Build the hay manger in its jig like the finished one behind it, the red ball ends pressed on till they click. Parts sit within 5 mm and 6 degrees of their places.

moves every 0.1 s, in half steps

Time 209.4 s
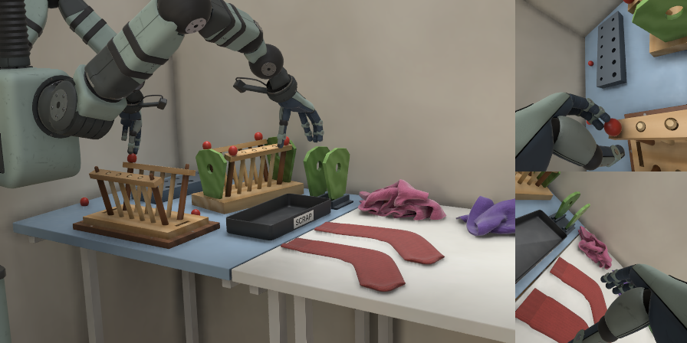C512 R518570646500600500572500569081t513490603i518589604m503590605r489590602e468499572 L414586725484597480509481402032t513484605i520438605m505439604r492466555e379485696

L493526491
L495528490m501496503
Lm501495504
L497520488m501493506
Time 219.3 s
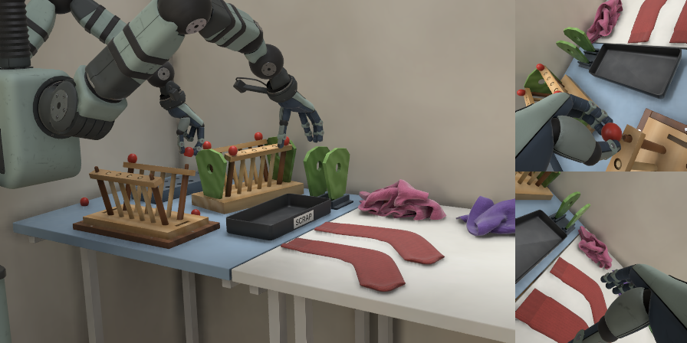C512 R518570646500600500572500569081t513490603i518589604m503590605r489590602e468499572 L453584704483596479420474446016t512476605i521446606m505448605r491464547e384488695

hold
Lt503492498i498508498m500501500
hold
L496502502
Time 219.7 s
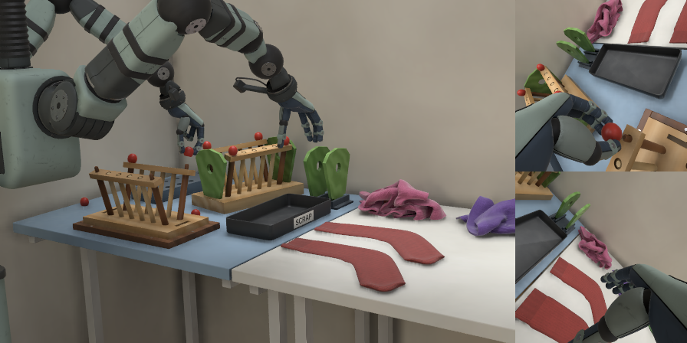C512 R518570646500600500572500569081t513490603i518589604m503590605r489590602e468499572 L453584704484596479420474446017t513476605i520446606m505448605r491464547e384488695

hold
L496502502
hold
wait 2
L496504498
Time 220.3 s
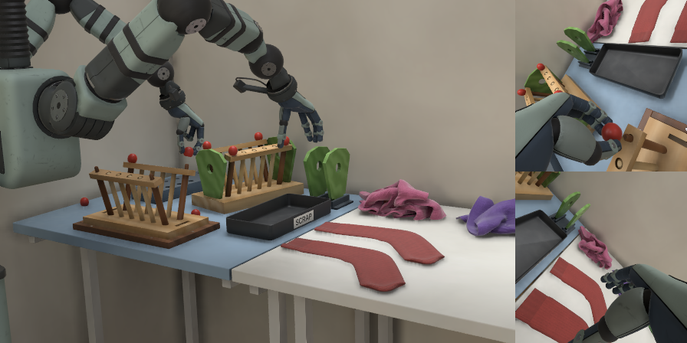C512 R518570646500600500572500569081t513490603i518589604m503590605r489590602e468499572 L453584704484596479420474446017t513476605i520446606m505448605r491464547e384488695

L496508498
L496510496500500498500
L496512496
L496512496
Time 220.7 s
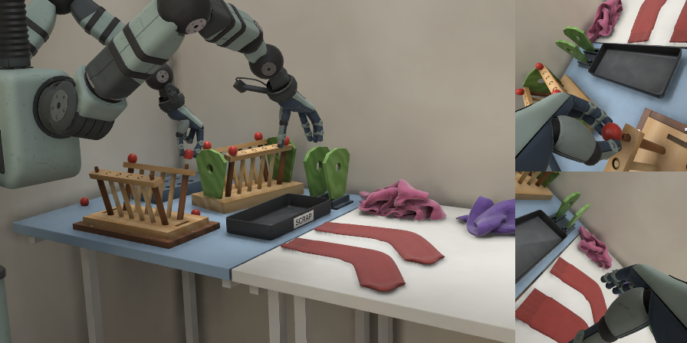C512 R518570646500600500572500569081t513490603i518589604m503590605r489590602e468499572 L453585704484596479419475446017t513476605i520446606m505448605r491464547e384489696

L494512499
L494512499
L496512496
L496512496
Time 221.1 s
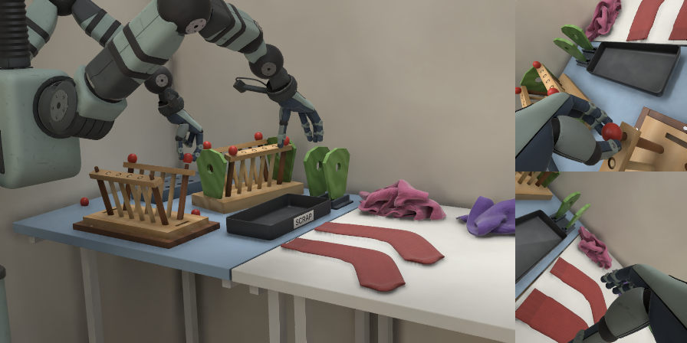C512 R518570646500600500572500569081t513490603i518589604m503590605r489590602e468499572 L452588703484596479419475446017t513476605i520446606m505448605r491464547e385490696

L496510498
L496510498502498498500
L496512498
L496512496500500500500
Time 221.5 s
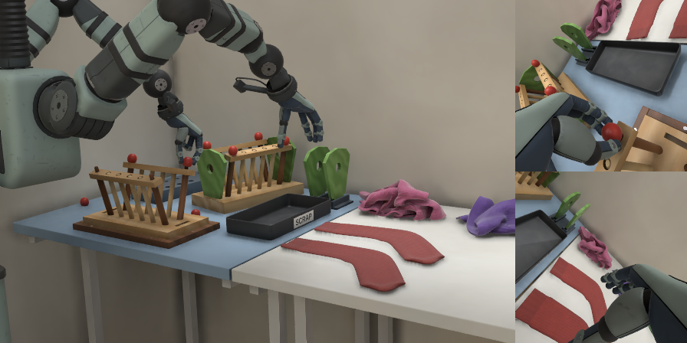C512 R518570646500600500572500569081t513490603i518589604m503590605r489590602e468499572 L452590703485597479420476446017t513476605i520446606m505448605r491464547e386490696

L494510499t501491498
L496508498
hold
hold
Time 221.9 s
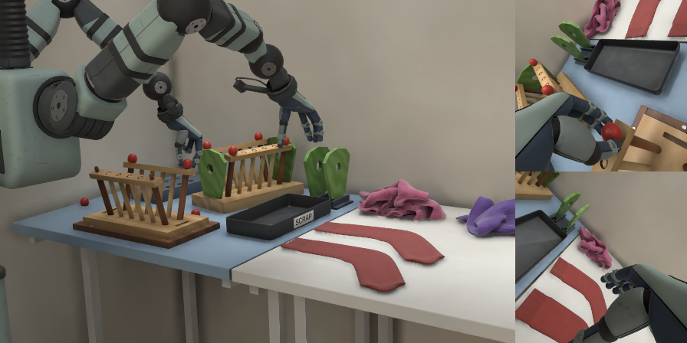C512 R518570646500600500572500569081t513490603i518589604m503590605r489590602e468499572 L452591702485597479420476446017t513476605i520446606m505448605r491464547e387491696

L496500500
hold
hold
L498502500
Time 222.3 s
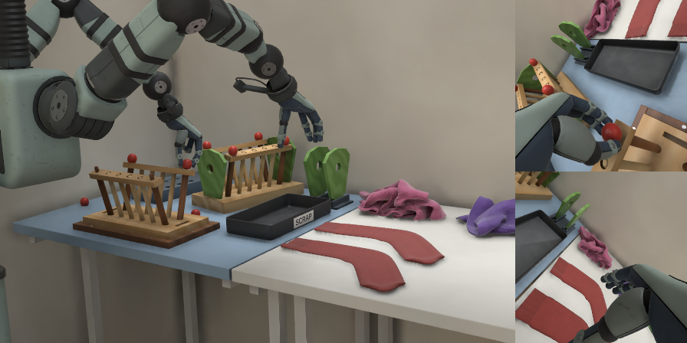C512 R518570646500600500572500569081t513490603i518589604m503590605r489590602e468499572 L452591702485597479420475446017t512476605i520446606m505448605r491464547e387491696

hold
hold
Lt501495499i499504499m501500500
Lt500499500i500501500m500501500
Lt500501500i500499500m500499500
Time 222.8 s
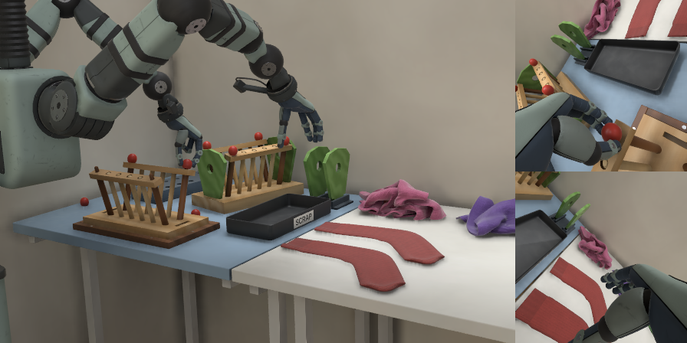C512 R518570646500600500572500569081t513490603i518589604m503590605r489590602e468499572 L452591702485597479420476446017t512476605i520446606m506448605r491464547e387491696

L496500500
Lt500501500i500499500m500498500
Lt500501500i500499500m500498500
Lt500505500i500495500m500495500
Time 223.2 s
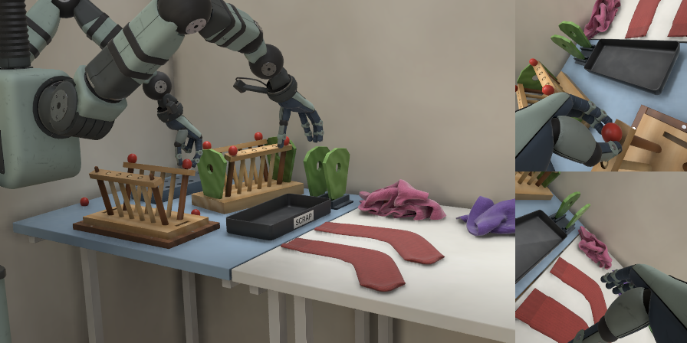C512 R518570646500600500572500569081t513490603i518589604m503590605r489590602e468499572 L452591702485597479420475446020t512478605i520444606m505446605r491464547e386491696

Lt500507499i500493499m500492500r500501504
Lt500505499
Lm500495500r501501504
Lt501500500i500499500r501501504
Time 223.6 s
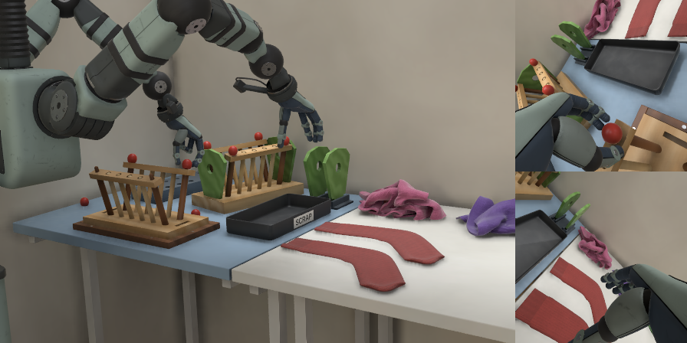C512 R518570646500600500572500569081t513490603i518589604m503590605r489590602e468499572 L452591702485597479420475446033t512484604i520438605m505439605r491465551e386491696

Lr500501504
Lr500501504
L498500500
L498494502
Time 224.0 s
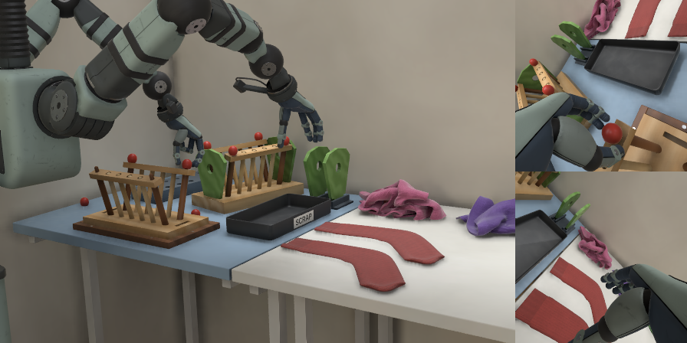C512 R518570646500600500572500569081t513490603i518589604m503590605r489590602e468499572 L452591702485597479420475446033t513484604i520437605m505438605r491466555e386491696

L500482504
L498476500
L491476495
L483480492
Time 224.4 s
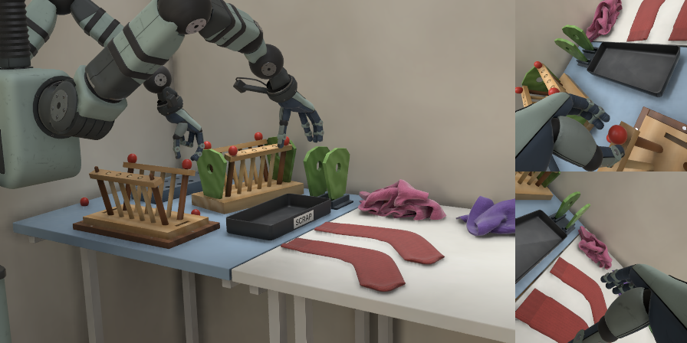C512 R518570646500600500572500569081t513490603i518589604m503590605r489590602e468499572 L452586702485597479420476446033t513483604i520438605m505438605r492466556e384488695

L479486486
L481492486
hold
hold
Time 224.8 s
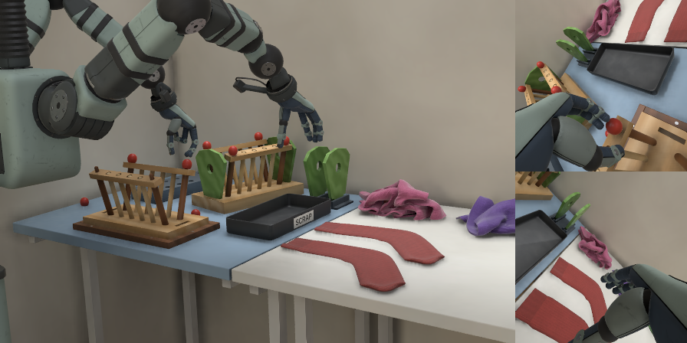C512 R518570646500600500572500569081t513490603i518589604m503590605r489590602e468499572 L448584700485597479420476446033t513483604i520438605m505438605r492466556e381486694

hold
L496510500498500500500
L494518499
L492518499
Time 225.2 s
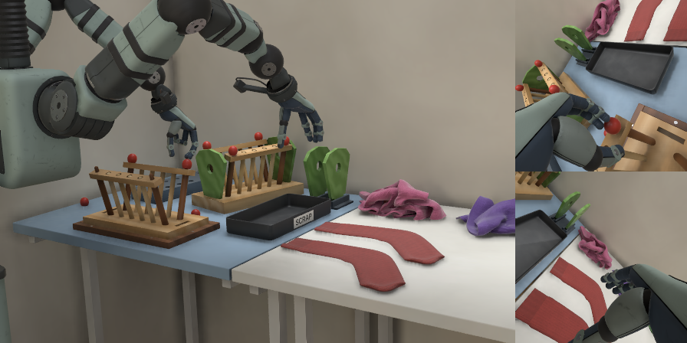C512 R518570646500600500572500569081t513490603i518589604m503590605r489590602e468499572 L448586700485596478420475446033t513483604i520438605m505438605r492466556e382487695

L492516497
L491520495m500499501
L489524495
L491524495m500497502
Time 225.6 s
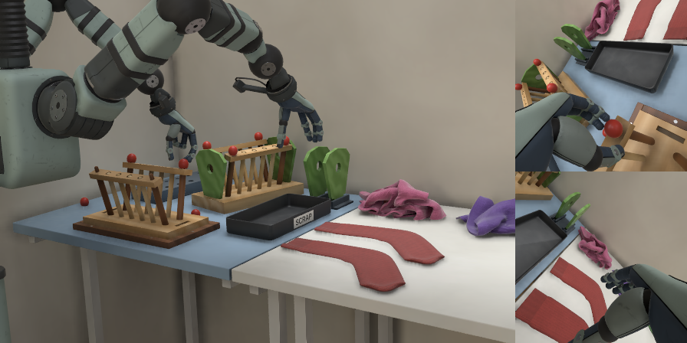C512 R518570646500600500572500569081t513490603i518589604m503590605r489590602e468499572 L448588700485597478420476446033t513483604i520437605m505438605r492466556e383487695

L496514496
L494506497i499502500
L494500499m500500499
L498490502m500501499
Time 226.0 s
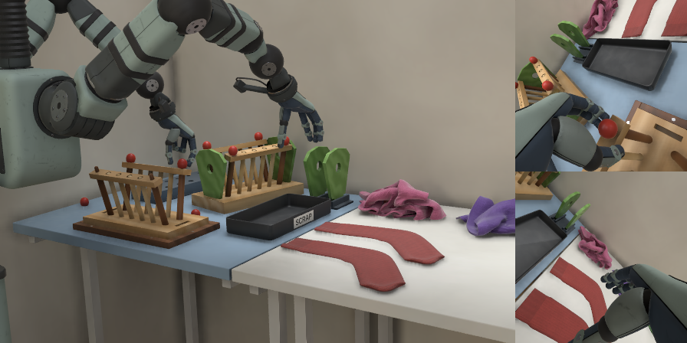C512 R518570646500600500572500569081t513490603i518589604m503590605r489590602e468499572 L447590699485596478420475446035t513483604i520436606m505437606r492466556e383488695

L500480504i500503499
L501474506i500504500
L501476506i500503500
L500486504i500501500
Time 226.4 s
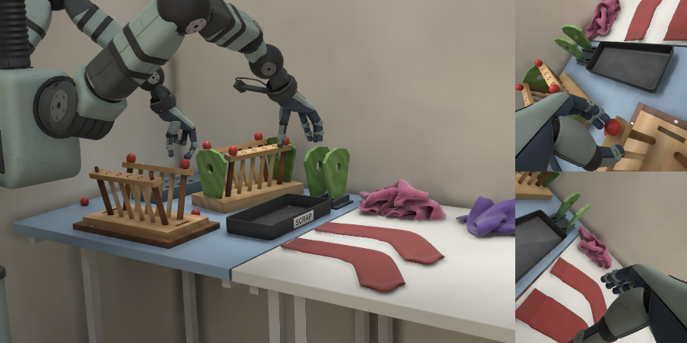C512 R518570646500600500572500569081t513490603i518589604m503590605r489590602e468499572 L448585700485596478420475446032t513483604i520439605m505438605r492466556e381486695

L498496500i500499500
hold
hold
L494510501500500502500i500499500
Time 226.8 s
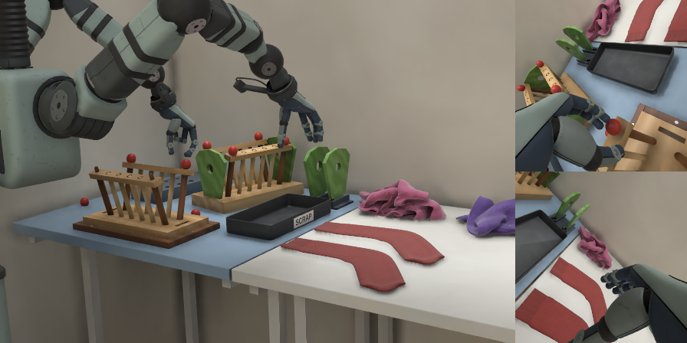C512 R518570646500600500572500569081t513490603i518589604m503590605r489590602e468499572 L448584700485596478420475446033t513484604i520439605m505438605r492466556e381486694

L492516499
L494518499
L496516496
L493520495m500499501
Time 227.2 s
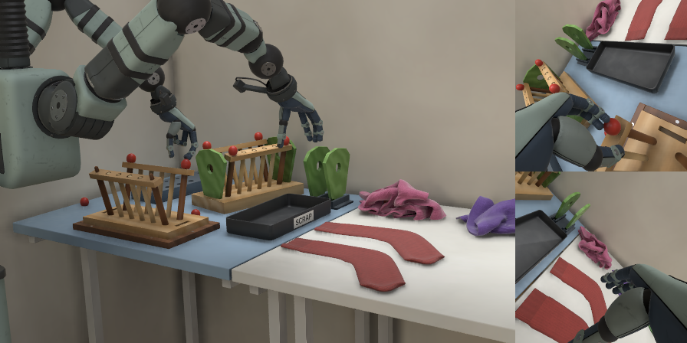C512 R518570646500600500572500569081t513490603i518589604m503590605r489590602e468499572 L448586700485597479420476446032t513484604i520439605m505439604r492466556e382487695

L491524493
L491526493
L489530491
L487536489i501497501m501496502
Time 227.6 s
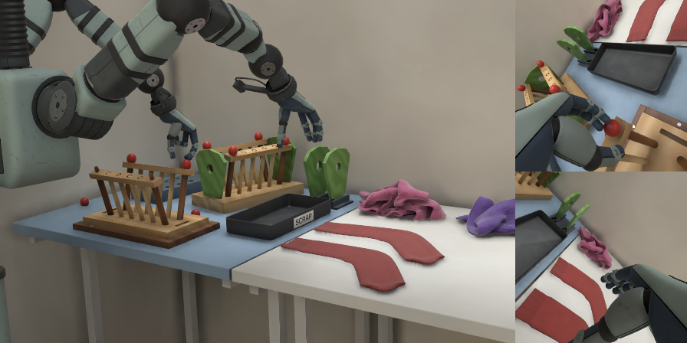C512 R518570646500600500572500569081t513490603i518589604m503590605r489590602e468499572 L449587701487597480419478445030t513484604i520441604m505441603r492466556e383487695

L483538490m501495503
L483538490i501495502
L483536490i500495502m501493504
L485522491i500494502
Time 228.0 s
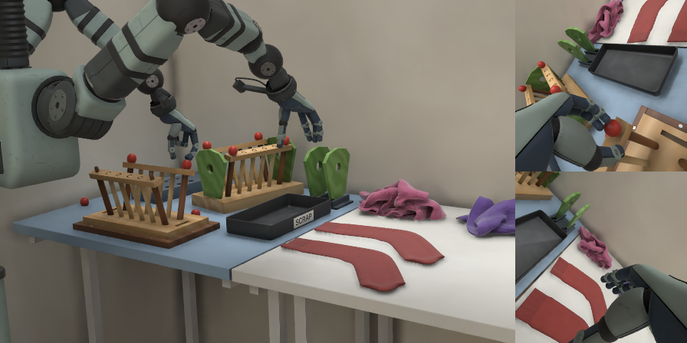C512 R518570646500600500572500569081t513490603i518589604m503590605r489590602e468499572 L449587701488597480419479445030t513483604i520440604m505441604r492466556e383487695

L487508495m500492504
L492496499i500495502m500492504
L498482502i499499501
L498482502i499502499m500502499
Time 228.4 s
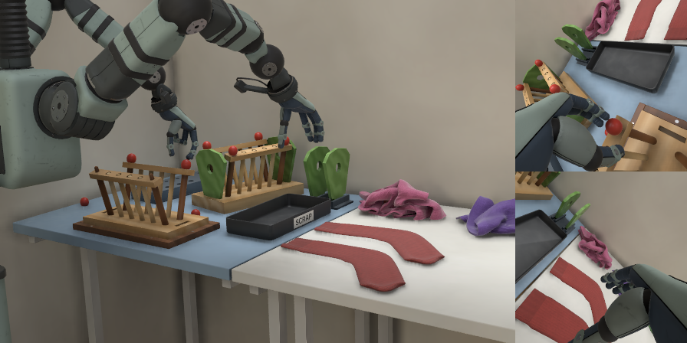C512 R519570646500600500572500569081t513490603i518589604m503590605r489590602e468500572 L448585701484596478420475446038t513483604i520434607m506432608r492466556e381486694

Li500504499m500505498
Li500503499
hold
hold
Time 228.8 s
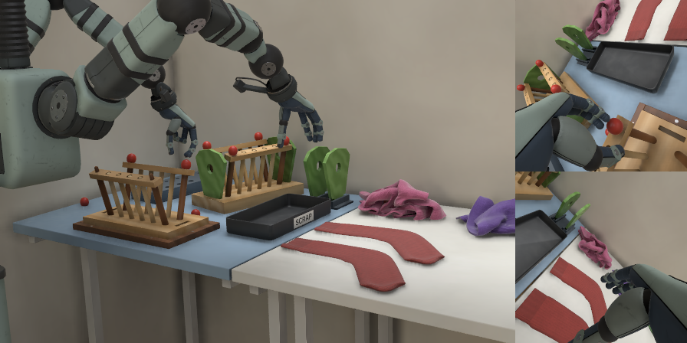C512 R518570646500600500572500569081t513490603i518589604m503590605r489590602e468499572 L448584701484596478420474446034t513483604i520437606m506437606r492466556e381486694

hold
L499486506t500503500i500498499m500498499
L498474516502502498500i500498500
L484482542506510497500t500502500m500498500
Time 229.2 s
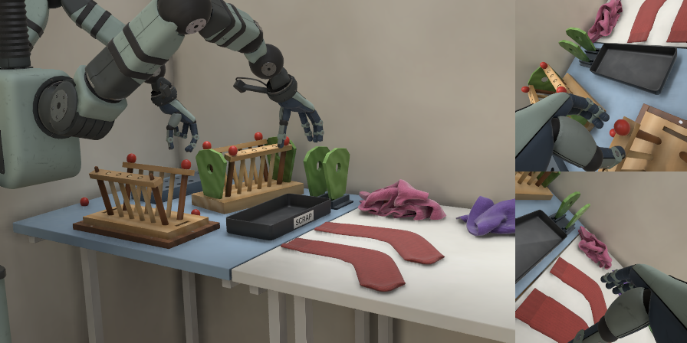C512 R518570646500600500572500569081t513490603i518589604m503590605r489590602e468499572 L448581703484597480419476447037t513486604i520436605m506436605r492466556e379485695

L470496567512516497500
L464502582516518496500
L462504586516520496500
L462504584516520496500
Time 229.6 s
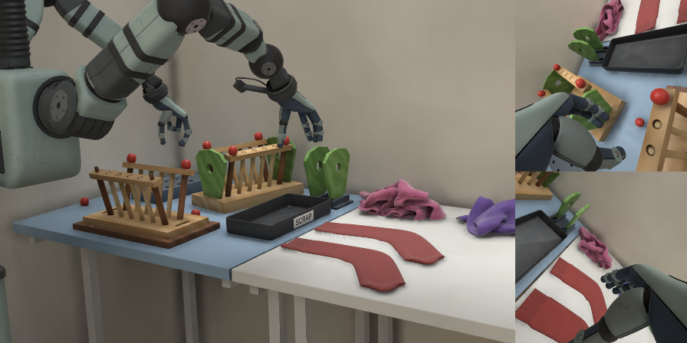C512 R518570646500600500572500569081t513490603i518589604m503590605r489590602e468499572 L441581721485598492411483457038t513486604i520435606m506435605r492466556e374484700

L465502576514518497500
L472502559510512499500
L480504542508508499500
L488502521
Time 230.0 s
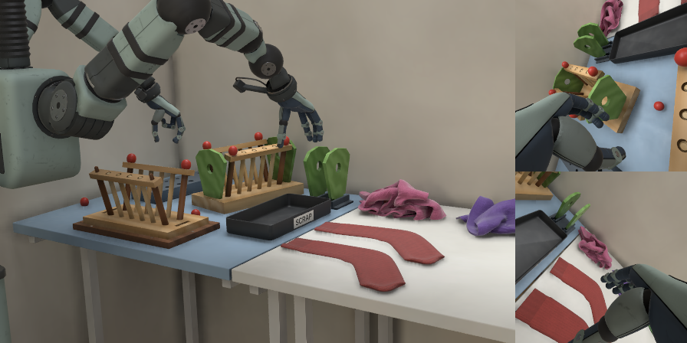C512 R518570646500600500572500569081t513490603i518589604m503590605r489590602e468499572 L436581733486599501408487464038t513486604i520435606m506435605r492466556e370484706

hold
hold
hold
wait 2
B501498497
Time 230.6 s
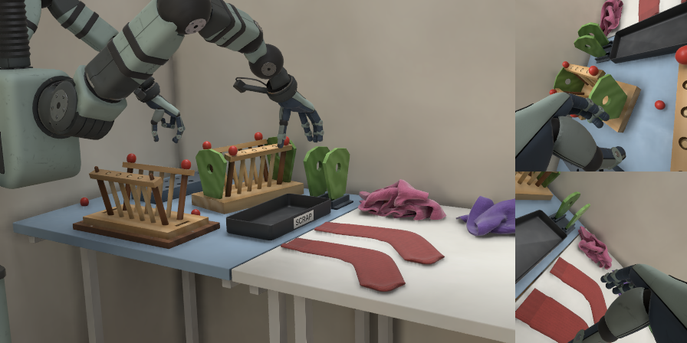C512 R518570646500600500572500569081t513490603i518589604m503590605r489590602e468499572 L436581734486599501408487464038t513486604i520435606m506435605r492466556e369484706

B504493487
B509486472
B514478457
L507504495 B518472446
